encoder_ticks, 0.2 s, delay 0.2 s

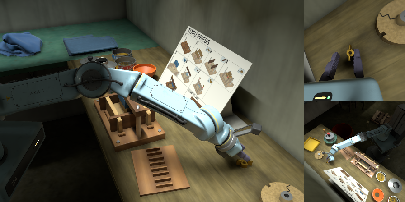R joints -11 72 -31 48 57 30 129, 896 17 59, 71 8 -70, 10 -99 0, 38. Torso joints 505. Camera 644 -637 669, -4 84 -54, 100 5 0
1925,2866,1701,2593,2694,2393,3513,38,505

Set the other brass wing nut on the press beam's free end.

1917,2916,1675,2552,2697,2373,3578,38,505
